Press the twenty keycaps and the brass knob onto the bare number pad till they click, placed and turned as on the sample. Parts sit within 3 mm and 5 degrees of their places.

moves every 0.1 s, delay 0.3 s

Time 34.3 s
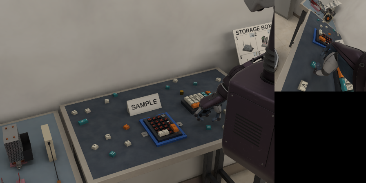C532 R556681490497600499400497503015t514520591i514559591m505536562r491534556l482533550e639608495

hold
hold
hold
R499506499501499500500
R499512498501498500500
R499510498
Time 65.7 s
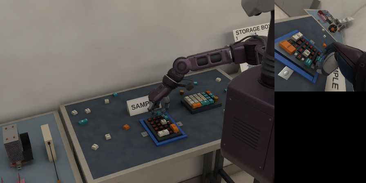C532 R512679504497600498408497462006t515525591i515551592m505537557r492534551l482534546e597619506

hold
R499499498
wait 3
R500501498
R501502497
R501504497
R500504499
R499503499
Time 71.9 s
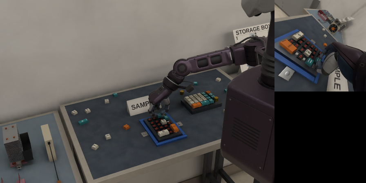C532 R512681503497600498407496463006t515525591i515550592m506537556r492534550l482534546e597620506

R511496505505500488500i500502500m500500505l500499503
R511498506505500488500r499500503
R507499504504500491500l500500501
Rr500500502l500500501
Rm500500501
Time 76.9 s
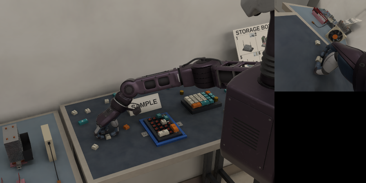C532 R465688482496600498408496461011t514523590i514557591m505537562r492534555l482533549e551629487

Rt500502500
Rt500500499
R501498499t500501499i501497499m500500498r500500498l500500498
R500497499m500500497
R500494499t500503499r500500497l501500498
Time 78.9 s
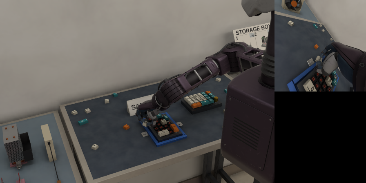C532 R502678486496600502430496572006t514525590i515551592m505536557r492534551l482534546e578623502

R511506502500510498500e486480494
R503505500500504498500e489492495
R501503500
R500501499
R500500499
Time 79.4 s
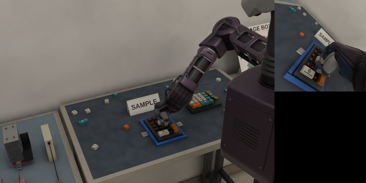C532 R514679488498600503462496592006t514525590i515551592m505536557r492534551l482534546e570601501

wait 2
R500500498e498497499
R500500497500501500500e496495498
R500503497e494496497
R500505498e492496496
hold
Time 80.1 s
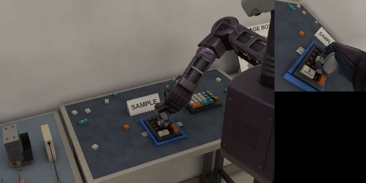C532 R514679488499600503462496593006t514525590i515551592m505536557r492534551l482534546e568601501

hold
R500500499
hold
hold
R500500499t500502500i500498499
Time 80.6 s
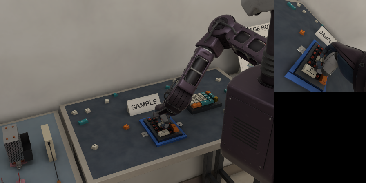C532 R514681487499600503463496593006t514525590i515551592m505536557r492534551l482534546e566599500

R500501499t500501500i500499500e497497498
Rt500498500i500502500e497495498
R499498499t500497500i500503500
R499492499t500497500e497489497
R500488498t500499500i500503500m500500501r500500501l500500501e498484497
R503490493494500497500t500501500m500500503r500500502l500499502
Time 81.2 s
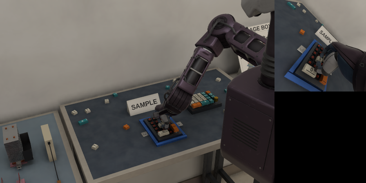C532 R514681488499600503463497593008t514524591i515552592m505536557r492534551l482534546e565598499

R506495488488500495500t500501500m500500504r500499503l500499502
R506498489487500495500m500500504l500499502
R504499492491500497500r500500502
R501499495l500500501
R500500497r500500501l500500501
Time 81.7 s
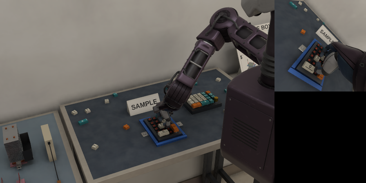C532 R516678485503600493463507593010t514523591i515556592m505536560r492534553l482533548e566593499

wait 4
R500500499
hold
hold
R500505499499500499500
R500510499
R500514499
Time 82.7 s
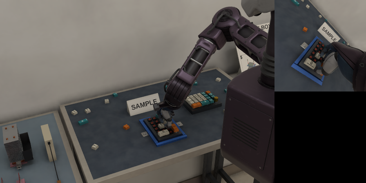C532 R517678483505599488463513592010t514523591i515556592m505536562r492534555l482532550e568593500

R500514498
R500513497i499501502
R500509497
R501499496i499503505e498496498
R501490496i498504506
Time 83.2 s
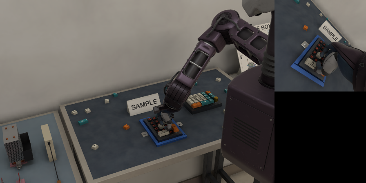C532 R517681484505599488464513592009t514523591i515554589m505536562r492534555l482532550e568595500

R501490497i499504505
Ri500501501
Ri500499499
R499499499i500498498
hold
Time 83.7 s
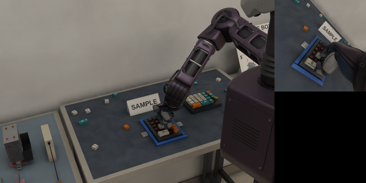C532 R517679483505599487464514592011t514523591i514557594m505536562r492534555l482532550e568593500

Ri500499499
R500498499t499494500i499506500
R503491501i499506500
R508484506
R520483518502501501500
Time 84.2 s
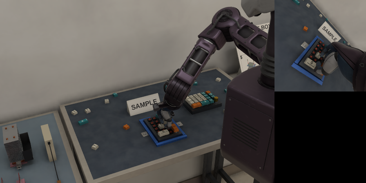C532 R517678483506599487463514592010t514523591i514556592m505536562r492534555l482532550e568593500

R533487531503502501500e543488510
R544494541503503501500e556493511
R549497546503503501500e568505510
R551499547503503501500e578519507
R551500547504503501500e579526500
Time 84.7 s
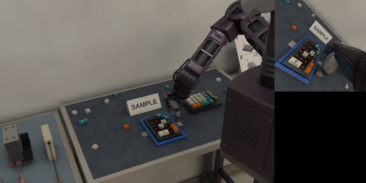C532 R526672492504599489465512593019t513517591i514562592m505536562r492534555l482532550e579588502

R551500547504503501500e577530492
R551500548504503501500e570528485
R552499549504503501500e564525479
R552500548504503501500e553521477
R551500547504503501500
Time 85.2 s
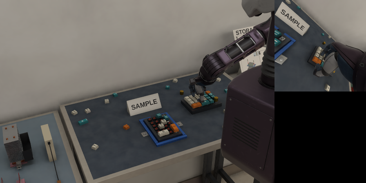C532 R551672517501600494469506595019t513517591i514562592m505536562r492534555l482532550e616596504

R551500548505504501500
R547507545504503501500
R541515539504503500500
R528524527
R516528515502501500500
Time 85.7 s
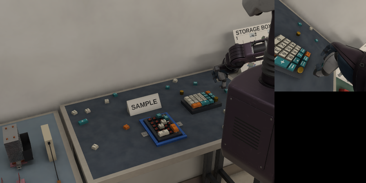C532 R577672542499600500475499597019t513517591i514562592m505536562r492534555l482532550e641605494

R506524506
R502515502
R499507500
hold
hold
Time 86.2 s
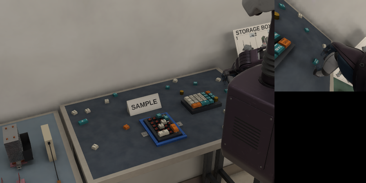C532 R588684553499600503477497597019t513517591i514562592m505536562r492534555l482532550e643608493

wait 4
R499499499
hold
hold
R500505498t501511500i501489500
R500511498t501503499i501497499m500500499
R500510498t501503500i501496500m500500501
Ri500495500m500500501
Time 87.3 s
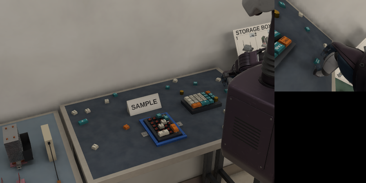C532 R588685553499600503477496597019t513517591i514562592m505536562r492534555l482532550e642609493

Rt500501500i500495500
Rt500503500
Rt500504500
Rt500504500i500499500
Rt500499499i500499499
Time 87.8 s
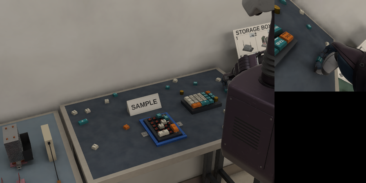C532 R588688552499600503477496597009t514523591i515552592m505536563r492534555l482532550e641610494

Rt500501498i501496498m500500498r500500499l501501499
R499498500t500501499m500500497r500500498l501501498
R499496500r500500497
R499494500t500502499i500497499m500500497l500500498
R499491499t500503499r500500498l500500498
